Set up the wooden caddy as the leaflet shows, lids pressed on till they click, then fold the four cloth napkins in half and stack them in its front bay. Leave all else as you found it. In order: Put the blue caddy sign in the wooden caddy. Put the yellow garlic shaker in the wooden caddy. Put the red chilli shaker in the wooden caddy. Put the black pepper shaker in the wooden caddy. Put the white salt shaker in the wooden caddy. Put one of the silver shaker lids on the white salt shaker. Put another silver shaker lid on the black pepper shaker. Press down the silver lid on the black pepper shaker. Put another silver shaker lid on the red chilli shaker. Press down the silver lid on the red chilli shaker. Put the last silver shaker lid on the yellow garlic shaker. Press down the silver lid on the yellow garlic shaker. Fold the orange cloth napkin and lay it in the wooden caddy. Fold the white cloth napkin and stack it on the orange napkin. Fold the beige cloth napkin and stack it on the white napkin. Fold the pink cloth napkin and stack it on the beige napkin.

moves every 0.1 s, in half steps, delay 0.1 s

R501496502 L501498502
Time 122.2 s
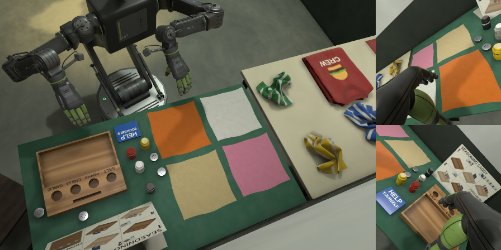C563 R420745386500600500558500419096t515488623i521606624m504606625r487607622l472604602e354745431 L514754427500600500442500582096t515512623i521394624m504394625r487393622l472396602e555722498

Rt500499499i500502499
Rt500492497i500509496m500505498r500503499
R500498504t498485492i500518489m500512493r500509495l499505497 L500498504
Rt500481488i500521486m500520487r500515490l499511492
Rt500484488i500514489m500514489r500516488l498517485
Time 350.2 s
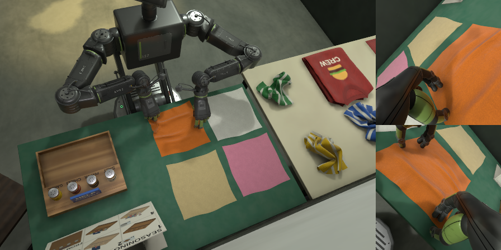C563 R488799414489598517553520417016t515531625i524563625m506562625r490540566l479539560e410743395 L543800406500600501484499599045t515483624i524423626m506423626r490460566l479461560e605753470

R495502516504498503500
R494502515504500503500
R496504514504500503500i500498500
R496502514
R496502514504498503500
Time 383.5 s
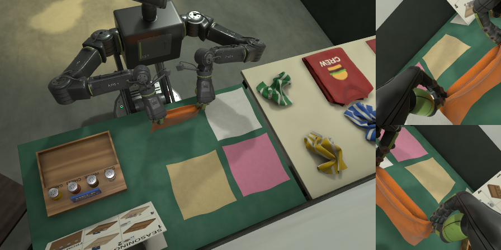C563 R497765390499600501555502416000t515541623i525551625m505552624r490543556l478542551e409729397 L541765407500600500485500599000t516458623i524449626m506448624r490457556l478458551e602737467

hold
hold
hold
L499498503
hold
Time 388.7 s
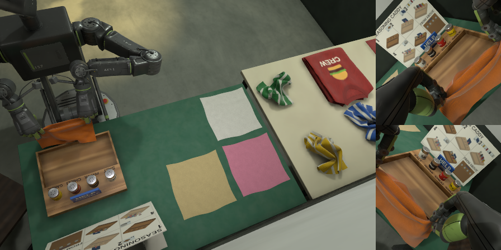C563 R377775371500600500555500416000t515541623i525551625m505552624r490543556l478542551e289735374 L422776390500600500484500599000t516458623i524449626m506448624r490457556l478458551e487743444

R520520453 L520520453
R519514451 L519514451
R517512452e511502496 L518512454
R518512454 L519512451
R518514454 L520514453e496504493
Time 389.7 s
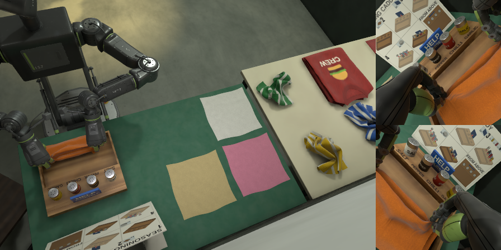C563 R387786345500600501555501416000t515541623i525551625m505552624r490543556l478542551e297742371 L432788363500600501484499599000t516458623i524449626m506448624r490457556l478458551e483749439

R515526457 L517526456
R516526459 L516526459
R515522462 L514522460
R515520464e520508496 L515518464
R511514471e519502497 L511514471
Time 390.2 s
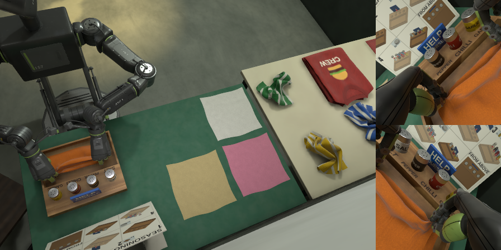C563 R392793333500600501555500416000t515541623i525551625m505552624r490543556l478542551e303745369 L437795351500600501484499599000t516458623i524449626m506448624r490457556l478458551e480753436

R507508480 L509510479
R501504490 L504504491
Ri497492497 L499498498498500501500
hold
R500502496
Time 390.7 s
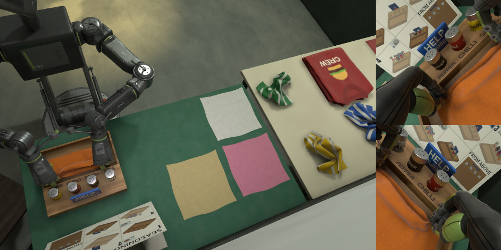C563 R393794330501600500555500416000t516539623i524550625m505549623r490543556l478542551e305746369 L438796348500600500484500599000t516458623i524449626m506448624r490457556l478458551e479754434

hold
Rt501515495m500498499 L500500500t501489496i497509496m499505498
R499502498t501513495i498493497m500499499r500500501l500500501 L501500502t501491497i498508497m499504498r500500501l500501501
R497504504501502502500t500507498i499499499m501503501r500498503 L500500504t500497499i499502499m500500499r500501504l501502502
R495504507t499496500i500509500m501512502r500498506l501498504 L499500510t500508501i500491500m501492501r500502508l501501505
R495506512501500502500t499492501i500512500m501513502r500498509l501497507 L495500512t499511501i500489499m501490501r500501505l501501505
R494504515t499490501i500512500m501515503l501498506 L495500512t500512501i500488499m500490501
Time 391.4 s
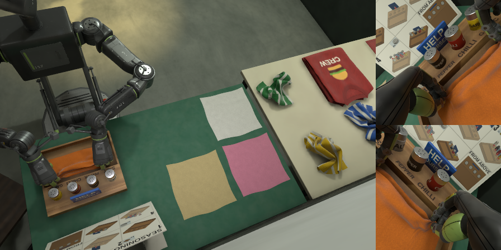C563 R392795332500600499554500416007t515534624i524560625m506554622r490540564l479539557e304746369 L437797350500600500484500599010t515466624i524441625m506441624r490459562l479460556e479754435

R496504514t500494501i500506501m501515504 L497498511t500506501i500493500m500491501r500500502
R498502508i500502500m501514503l500500502 L498498508i500498500m500493501l500500502
Rm501512503 Lm500495501r500500502
R501494502m501512503 L501492502r500500502l500500502
R501486502 L499484503m500498501
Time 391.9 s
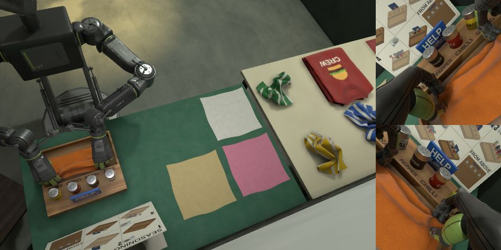C563 R392795333500600500554500416017t515530625i524563625m506562624r490540566l478539559e303746369 L437796351500600500484500599020t515470625i524437625m506434625r490459565l478460558e480754436

R500474504t500498500i500502501m500514503 L497472504t500502500i500498501m500497501r500501501e503482501
R498460505i500502500 L498462508m500501500r500501501l500501501e502474499
R494446515t500495500i500505500m500506500 L494448515t500505499i500495500m500498499
R492436523m500497499 L490438524t500504500
R490434528t500492500i500508500m500500498 L489436529t500508500i500492500m500493500l501500500
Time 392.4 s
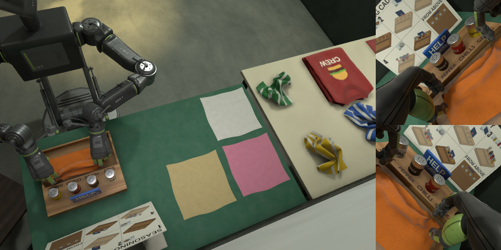C563 R391783336500600500554500416030t515526625i524568625m507574626r490540566l478539559e302741370 L436785354500600500484500599027t515474624i524432625m506431625r490460566l478461560e481748436

R489440534m500500499 L488442532t500507500
R490452531t500492500i500508500m500504500 L490452531t500508500i500492500m500493500
R491466525i500505500m500503500e491478505 L491466525
R494478517 L494480517
L496490509
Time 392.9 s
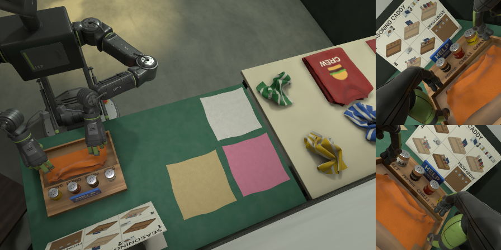C563 R388772343500600500555500416045t515517625i524577625m507577625r490540566l478539559e299735371 L433774361500600500484500599046t515483624i524423626m506423625r490460566l479461560e482743438

hold
hold
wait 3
R500498504
hold
hold
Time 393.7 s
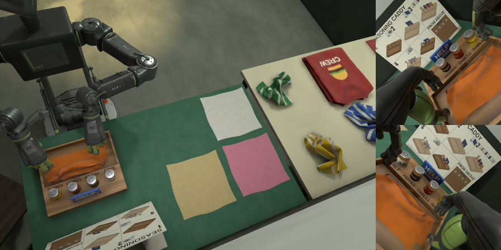C563 R388772343499600500555500416046t515516625i524577625m507577625r490540566l478539559e299735371 L433774361500600500484500599046t515484624i524422625m506423625r490460566l479461560e482743438

hold
R501510502501500502500t500514500i500488500m500488500 L501510502502500499500t500487500i500512500m500512500
R502522504504500503500 L502522504504500500500t500486500
R505536504506500503500t500508500i500489500m500489500 L502536504505500502500i500512500m500511500
R505544504506500503500t500505498i499498499m500498499 L502546504508500502500t500495499i499503499m500502499r500500499
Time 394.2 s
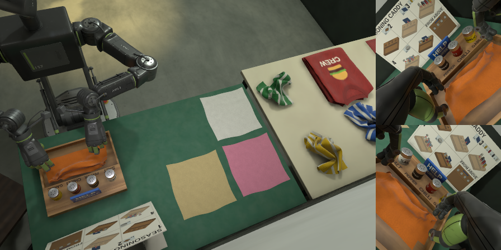C563 R389778344497600503555504416021t515528625i524565625m507565625r490540566l478539559e300737370 L433780361499600504484496599020t515470624i524435626m506435625r490460566l479461560e482745438

R502550504506500503500t500502500i500497500m500498500 L502552504510500501500t500499500i500503500m500502500r500499500e500520500
R502554504506500503500t500505499i500497500m500497499l501500499 L500554504507500501500t500496499i499503499m500503499r500500499l500500499e500516500
R500552504t501510497i499494499m499494498r500500497l501500497 L498554505504500500500t501490497i499506498m500506498r500500497l500500497
R501548506t500499500i499500500m499500500r500500501l501500500e504520498 L500548504t500498500i500501500m500501500r500501500l500501500
R500536504i500502500m500502501r500500501l500500501e502510499 L499536503t500504501i501498501m500498501r500500501l500500501
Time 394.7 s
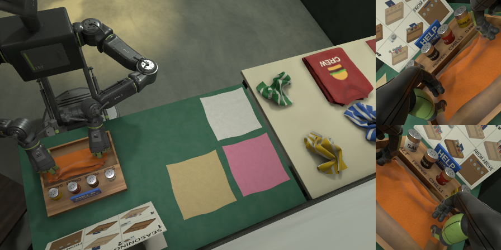C563 R390792344495600507554508417013t515534623i523562625m506562624r490540565l479539558e302743370 L434794362499600509484491598011t516465623i523439625m506439624r490460565l479461558e482750438

R500526504500500500500 L499528503
R497514504 L499514503
R499502503
hold
hold
L499500503
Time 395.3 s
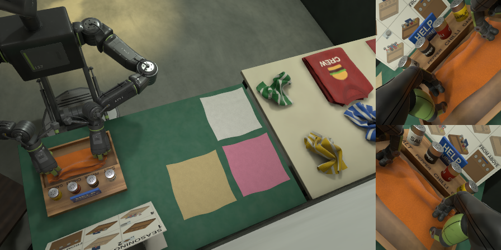C563 R390796345495600507554509417018t515530624i523564625m506563625r490540566l479539559e302744370 L433797362499600509484491598018t515469624i524437625m506437625r490460566l479461559e482752439

R498500501 L499502503
R499502503 L499502503
R499504503 L499502503
L499504503
R499502503
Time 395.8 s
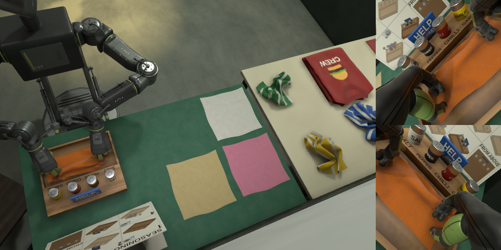C563 R390796345495600507554508416018t515530624i523564625m506563625r490540566l479539559e302745370 L433798363499600509484491598018t515469624i524437625m506437625r490460566l479461559e482753439

R499504503 L501504502
hold
Ri500500501 Li500499500
hold
Li499498501
Ri501500500 Lm500500501
hold
R498504501 L500504500
R497504499 L499504498
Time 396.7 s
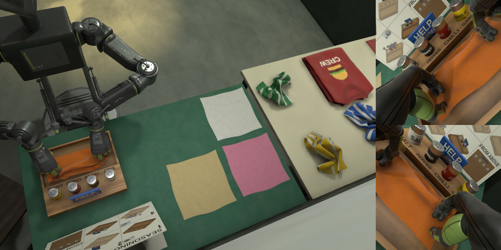C563 R390796345496600507554508416017t515530624i524562625m506563625r490540566l479539559e302745370 L433798362499600508484492598017t515470624i523438625m506437625r490460566l479461559e482753439

R496504497i500502500 L499504498i501497500
R494504494i500502501 L496504497i501496501m500498500
R493504492 L494504494i501495501
R493504492i500503501m500501501 L494504494
R493504495 L496504493i501495501m500498501
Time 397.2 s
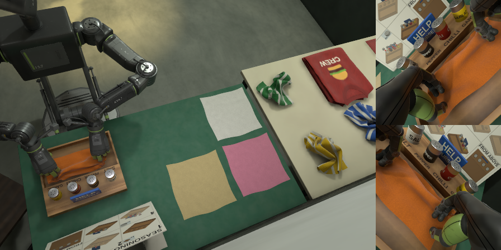C563 R389796343496600507555508417017t515530624i524561625m506563625r490540566l479539559e301745370 L432798361499600508484492598017t515470624i523438625m506437625r490460566l479461559e481753437

R493504495i500504501 L497504495
L498504496
Li501495502
R497504499i500504501 L498504501
hold
Rm500502500 Li501495501
Ri501504501
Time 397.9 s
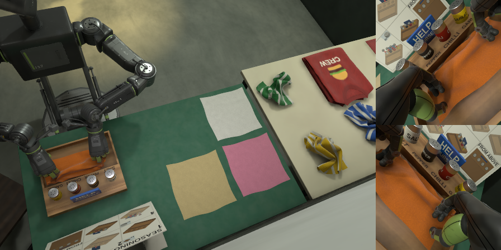C563 R388796342496600507555508417018t515530624i523563625m506564625r490540566l479539559e301745370 L432798360499600508484492598018t515470624i524437625m506436625r490460566l479461559e481753437

R498500501m500502501 L498500501
R498492501 L499492503
R496484505504500503500 L498486505505500502500
R491480512511500508500i500501500m500499500 L496480514513500502500i500499500m500501500
R485480522517502511500i500498499 L496480525520500503500i499503499
R481486531520502512500i500497499m500499499 L494484535524500503500i499504499
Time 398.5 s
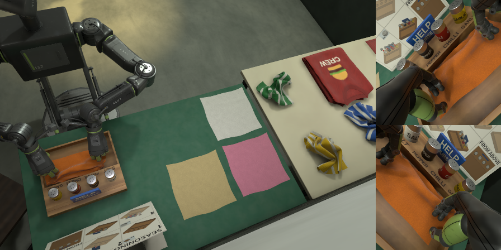C563 R386793345491598515553517417020t515530624i524565626m506564626r490540566l479539559e301743370 L431795363497598517484483597020t515470624i524434626m506436626r490460566l479461559e480751435

R480494534521500513500 L494494535525500504500
R484504529519500514500 L495506528523500504500
R491512521516500512500 L497514520517500502500
R497518511 L499516510510500501500
R498514505 L498512505
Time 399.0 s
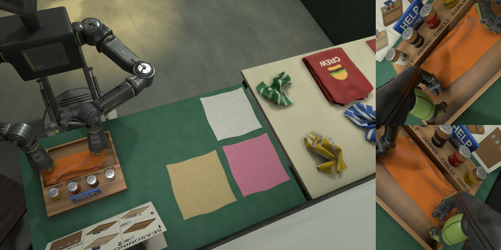C563 R382795351481594529551535421018t515530624i524563625m506564625r490540566l479539559e303743369 L430797370494594534485465592018t515470624i524436625m506437626r490460566l479461559e479751434

hold
L499500503
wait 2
Ri500501501
Ri499502501
L501500502
Li501499500
hold
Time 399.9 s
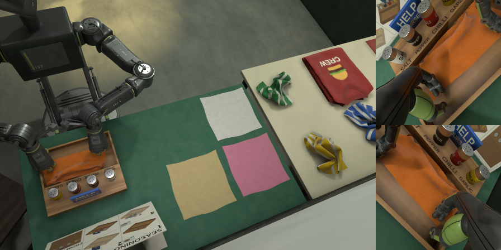C563 R382796352481594529551535421018t515530624i523562625m506563625r490540566l479539559e303743369 L430798370494594535485465592018t515470624i524438625m506437626r490460566l479461559e479751434

Ri501503501
Li500498501
hold
R498502501i501504501 L499502503m500499499
R498504501 L499504503
L498504501
R497504499i501505501 L497504499m500500501
R494504497 L494502497500500500500i501496501
R492502493 L493502495
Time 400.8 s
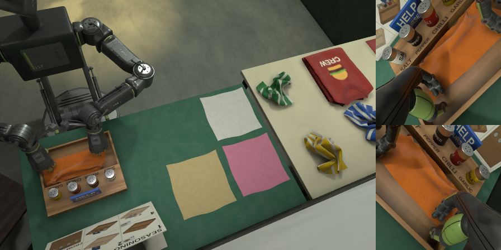C563 R382796351481594529551534421017t515530624i524562625m506563625r490540566l479539559e303744369 L430798369494594534485465593017t515470624i523439625m506437625r490460566l479461559e478751434

R491504491i501506501 L492504493i501495501
R489504492 L492504493
R489504492 L492504493i501494501
R491504491i500506501 L490504494i501493502
R492504493i500506502 L490504494
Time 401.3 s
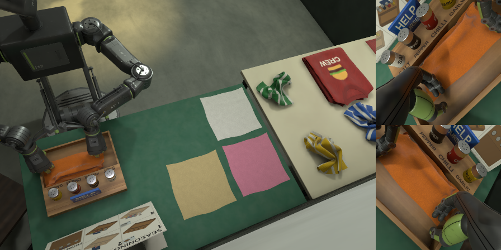C563 R380796349481594529551534421018t515530624i524562625m506563625r490540566l479539559e301744370 L428798367494594534485466593016t515470624i523439625m506438625r490460566l479461559e476752432

R492504493 L493504495i501492502m500497500
Ri500507502m500500501
R495504498 L497504499i501491502m500497501
Ri501507502
Li501490502m501498501
Li502490502
